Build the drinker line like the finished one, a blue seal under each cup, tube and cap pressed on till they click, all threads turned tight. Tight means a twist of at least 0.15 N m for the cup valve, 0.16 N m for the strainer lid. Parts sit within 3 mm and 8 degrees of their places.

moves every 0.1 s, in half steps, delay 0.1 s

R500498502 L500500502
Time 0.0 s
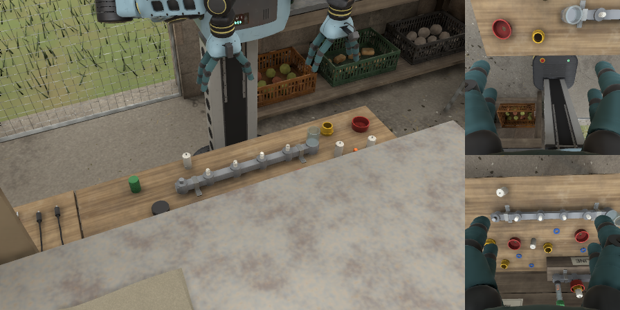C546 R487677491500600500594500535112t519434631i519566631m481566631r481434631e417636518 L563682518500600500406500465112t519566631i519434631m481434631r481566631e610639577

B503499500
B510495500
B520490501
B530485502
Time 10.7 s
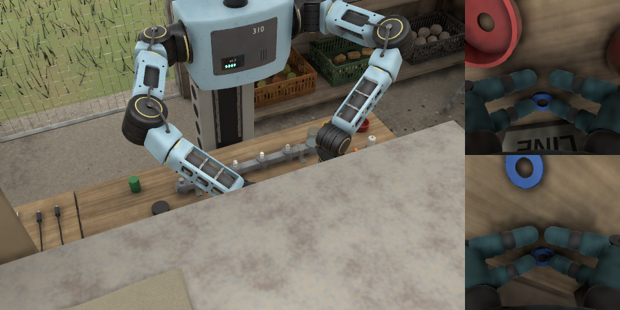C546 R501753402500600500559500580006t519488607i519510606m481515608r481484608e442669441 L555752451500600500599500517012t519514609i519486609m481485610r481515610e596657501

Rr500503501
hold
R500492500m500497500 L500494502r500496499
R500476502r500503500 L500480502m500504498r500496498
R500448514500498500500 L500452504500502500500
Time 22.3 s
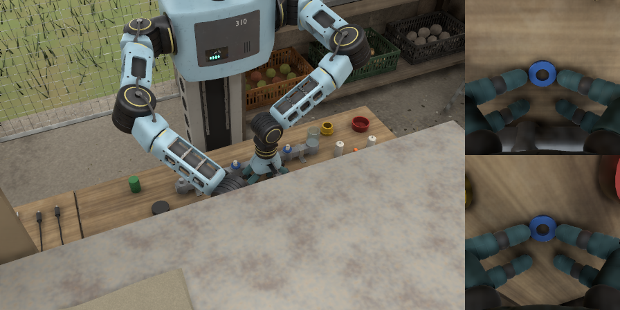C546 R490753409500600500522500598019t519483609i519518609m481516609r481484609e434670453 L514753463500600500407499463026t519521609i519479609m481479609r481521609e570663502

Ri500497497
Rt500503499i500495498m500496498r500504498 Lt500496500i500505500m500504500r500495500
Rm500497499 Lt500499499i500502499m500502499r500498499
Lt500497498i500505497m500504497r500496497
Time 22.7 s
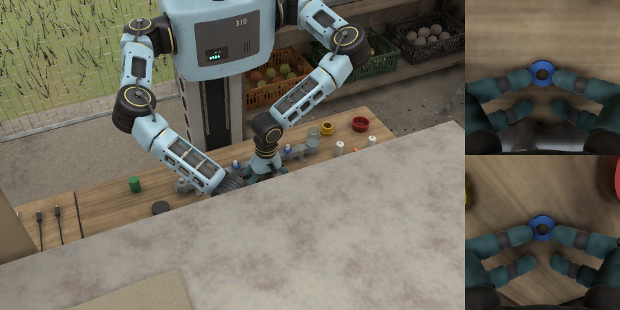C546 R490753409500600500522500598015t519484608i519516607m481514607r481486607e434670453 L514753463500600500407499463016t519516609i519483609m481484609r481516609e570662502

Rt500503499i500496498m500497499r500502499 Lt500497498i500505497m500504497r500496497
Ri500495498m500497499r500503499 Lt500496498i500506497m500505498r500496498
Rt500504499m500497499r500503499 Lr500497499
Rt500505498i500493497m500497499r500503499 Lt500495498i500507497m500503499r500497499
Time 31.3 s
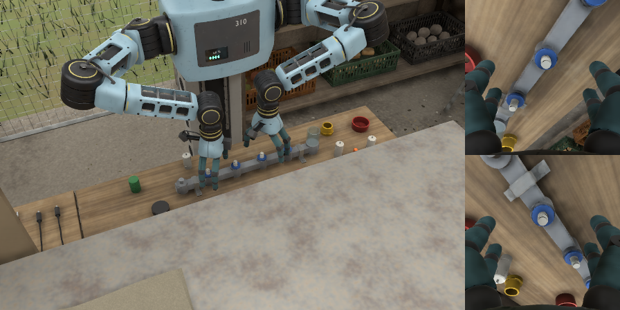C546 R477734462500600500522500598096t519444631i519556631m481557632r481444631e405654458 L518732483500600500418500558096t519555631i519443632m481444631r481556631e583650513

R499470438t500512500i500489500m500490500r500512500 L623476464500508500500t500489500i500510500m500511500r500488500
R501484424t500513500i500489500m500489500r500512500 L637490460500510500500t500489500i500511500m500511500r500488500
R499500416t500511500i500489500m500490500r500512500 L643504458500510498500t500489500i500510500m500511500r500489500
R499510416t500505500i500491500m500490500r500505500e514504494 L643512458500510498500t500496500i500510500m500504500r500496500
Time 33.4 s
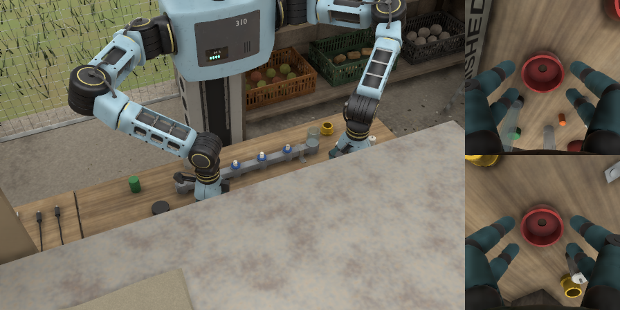C546 R476742430500600500522500598060t519462631i519538631m481538631r481462631e410659456 L574742465500600501426500568060t519538631i519462631m481462631r481538631e600658531

R498530502 L500528502498500500500
L498514502
L498506502
hold
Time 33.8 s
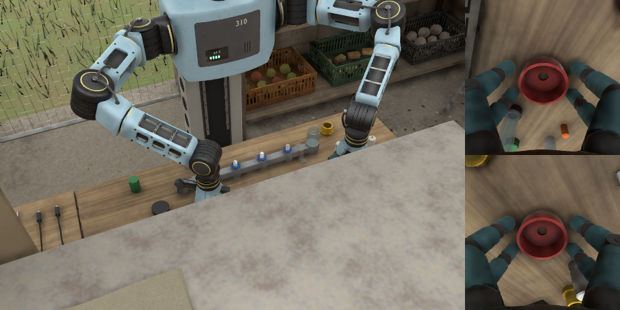C546 R476746430501600500522500598060t519462631i519538631m481538631r481462631e410661456 L574746465500600500426500568060t519538631i519462631m481462631r481538631e600659530

hold
hold
Rt500512500i500488500m500488500r500512500 Lt500488500i500512500m500512500r500488500
hold
Rt500512500i500488500m500488500r500512500 Lt500488500i500512500m500512500r500488500
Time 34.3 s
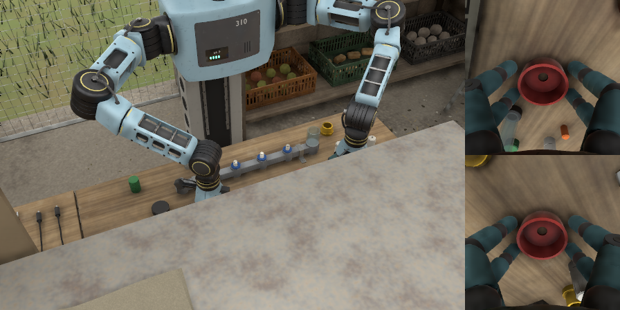C546 R476746430501600500522500598044t519471631i519531632m481531632r481470631e410661456 L574746465500600500426500568044t519529631i519470632m481469631r481531631e600659530

Rt500502500i500497499m500496499r500503499 Lt500498499i500504499m500503499r500497499
Rt500505498i500491497m500489497r500509497 Lt500495498i500510497m500510497r500490497
R500500502t500510497i500483495m500481494r500517495 Lt500490497i500517495m500518495r500483495
R500494502t500513497i500481495m500480494r500519495 L498490502t500491498i500514496m500515496r500485496
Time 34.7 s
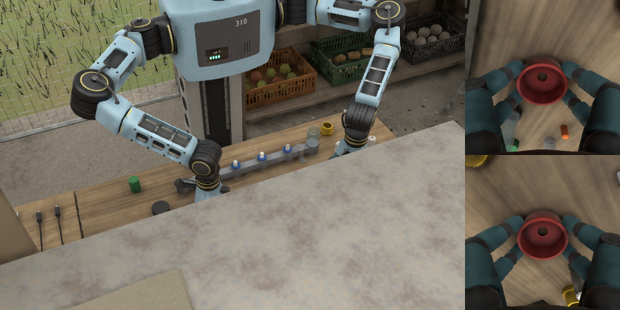C546 R476746430501600500522500598039t519472631i519528631m481528631r481472631e410661456 L574746465500600500426500568038t519527631i519473631m481472631r481528631e600659530

R500484502t500512497 L498472504t500491498i500515496m500516496r500484496
R500466510 L476452510t500489497i500517495m500518495r500482495
R500446524 L438438523i500518495m500519495r500481495
R501438546 L401434534
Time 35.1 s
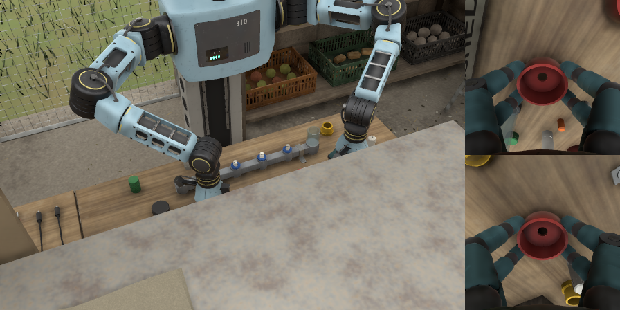C546 R477741431501600500522500597038t519473630i519528631m481528631r481472631e409659456 L570739466500600499426500567037t519527630i519473631m481472631r481528631e600657532

R503440564e482468508 L375440544e484464482
R503450578 L361448546e473464466
R505458586 L355458551e465470455
R506464590 L353466551e455474445
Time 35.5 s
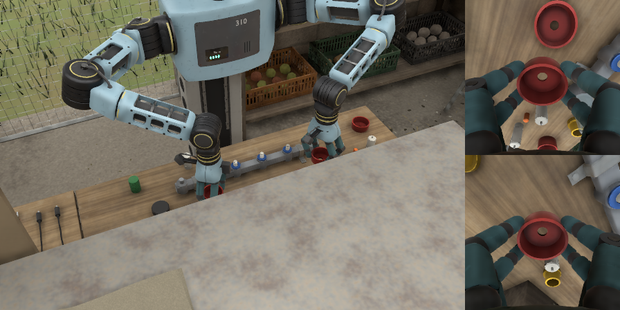C546 R477732443501600499522500598038t519473630i519528631m481528631r481472631e405654458 L548730474501600499426501568037t519527630i519473631m481472631r481528631e597650527

R506470592 L353474551e447478439
R504478588 L365482548e441482437
R503486578 L381492542e443488443
R503494558 L411502532
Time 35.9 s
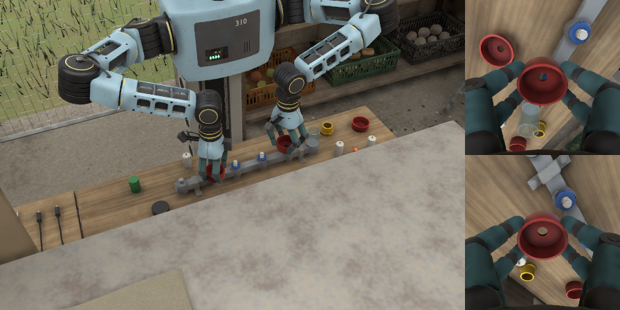C546 R478727458501600499522500597038t519473630i519528631m481528631r481472631e404651459 L524726482501600499426501567037t519526630i519473631m481472631r481528631e587647517

R505502538 L440510521
R502506522 L468512513
hold
hold
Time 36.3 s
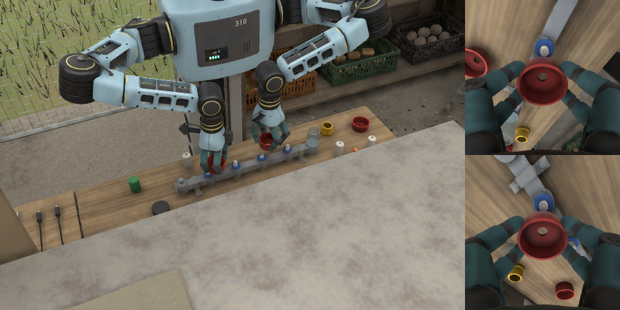C546 R479728463501600500522500598038t519473630i519528631m481528631r481472631e405652459 L516728484501600500426501568037t519526630i519473631m481472631r481528631e582647513

hold
hold
R492500504 L494502496
R482502506 L486504488
R472506508 L480508480
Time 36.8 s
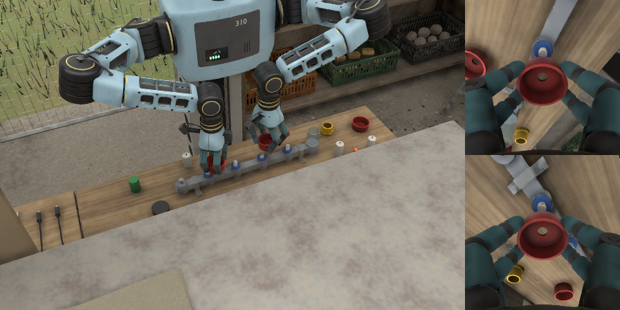C546 R478728463501600500522500598038t519473630i519528631m481528631r481472631e404652459 L516729483500600500426500568037t519526630i519473631m481472631r481528631e581647512

R468510509 L478508478
R474508508500500502500 L482508482
R484506506 L490504490
R494504504 L496504496
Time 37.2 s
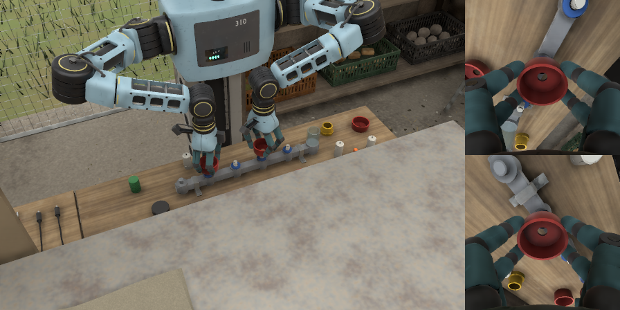C546 R473730464500600500522500598038t519473630i519528631m481528631r481472631e400653461 L512730480500600500426500567037t519526630i519473631m481472631r481528631e578649509

R498506502 L500506500
R500510502 L500512502
R500514502 L500516502
R500518502 L500518502
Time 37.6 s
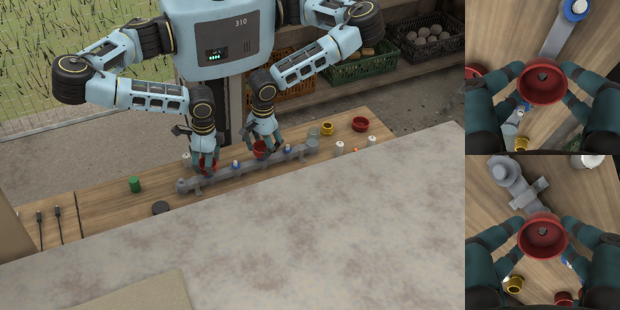C546 R473732464500600500522500598038t519473630i519528631m481528631r481472631e400654461 L512732480500600500426500568037t519526630i519473631m481472631r481528631e577650508

R500520504 L500520502
R502520504 L502518502
R502516502 L502518502
R500512502 L500512502
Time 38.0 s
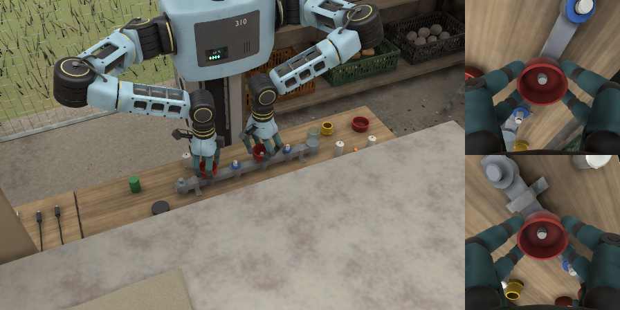C546 R473735464500600500522500598038t519473630i519528631m481528631r481472631e401655460 L512735480500600500426500568037t519526630i519473631m481472631r481528631e577651508

L500508502
R500504502 L500504502
R500500502500500500500 L500500502
hold
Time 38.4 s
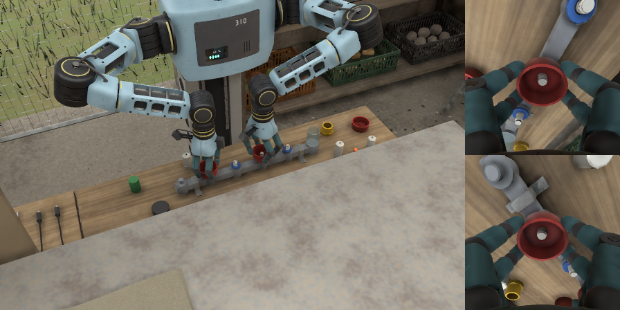C546 R473735464500600500522500598038t519473630i519528631m481528631r481472631e401655460 L512735480500600500426501568037t519526630i519473631m481472631r481528631e577652508

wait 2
R500500502t500506499i500491498m500491498r500509498 L500500502t500495499i501509498m501510498r501490498
R500498502t500501500i500501500m500501500r500501500 L500498502t499500500i500501500m500501500r500501500
Rt500498500i500502500m500502500r500498500 Lt500502500i500498500m500498500r500502500
R500494502t500496500i500504500m500503500r500496500 L500494502t500504500i500496500m500496500r500504500
R500484502t500490500i500509500m500508500r500491500 L500480504t500509500i500490500m500491500r500509500
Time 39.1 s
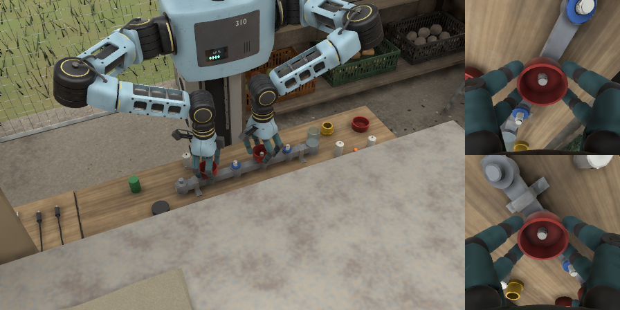C546 R473735464500600500522500598044t519471631i519530631m481531631r481470631e400655460 L512735480500600500426500568043t519529630i519471631m481470631r481531631e577651508

R504470502t499489500i500509500m500509500r500490500 L504460506t500510500i500489500m500490500r500509500
R518452504t499494500i500506500m500506500r500494500e512474498 L522434514t500506501i500493500m500494500r500506500
R538440503e532466491 L546418525m500498500r500502500
R568448503 L583428545
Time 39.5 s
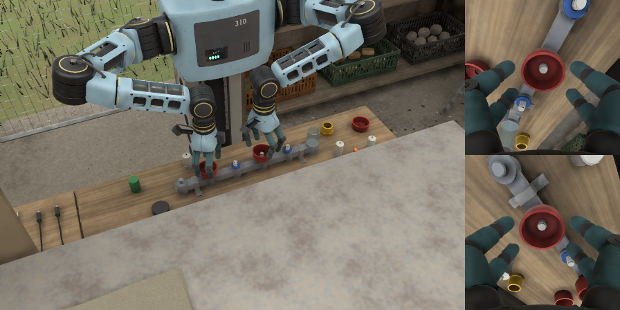C546 R475728464500600500522500598060t518462631i519538631m481538631r481462631e402652460 L515725481500600499426501567060t519538631i519462631m481462631r481538631e581647512

R594466504 L611454560
R612486504 L629482570e598500622
R616496504 L635500574e592514636
R616504504 L637514574e581528649
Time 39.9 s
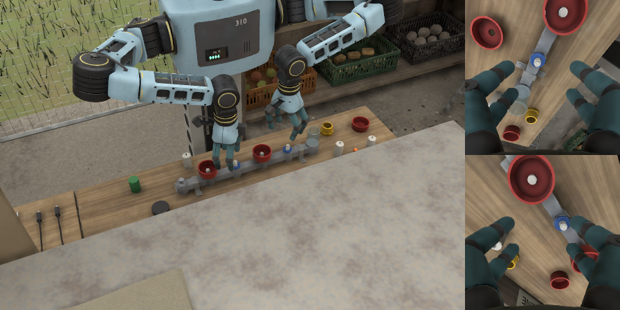C546 R492724464499600500522500598060t518462631i519538631m481538631r481462631e419649455 L536720491499600499426500568060t519538631i519462631m481462631r481538631e598645532

R614506504 L635520572e567542657
R614512504 L637526564
R612514502 L639530558
R612520502 L639534560
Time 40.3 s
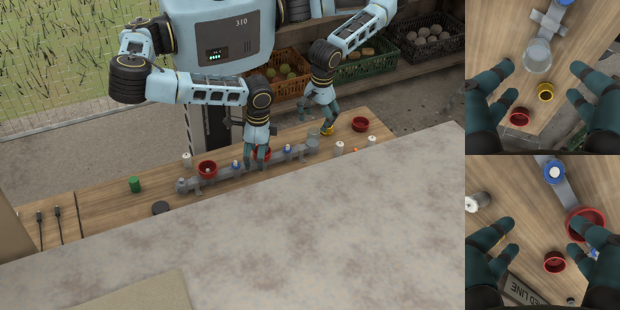C546 R512725464499600500522500598060t518462631i519538631m481538631r481462631e440651455 L560724502499600499426500568060t519538631i519462631m481462631r481538631e608654560

R610522502 L633538566
R608528502 L623540576
R600532502 L613540582
R586534501 L599540576
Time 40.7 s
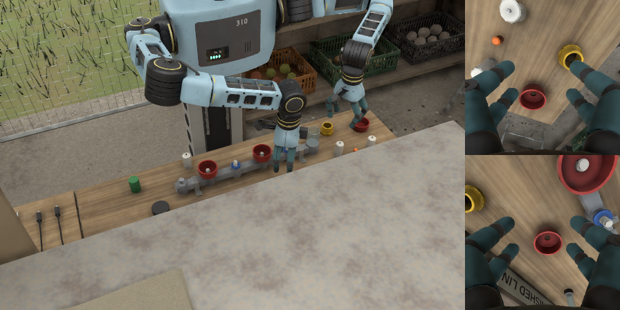C546 R532730465499600501522500598060t518462631i519538631m481538631r481462631e458656459 L582730514499600499426500568060t519538631i519462631m481462631r481538631e605667587

R566534499 L583536561
R542532497 L561530541
R522528498 L538522523
L520512512
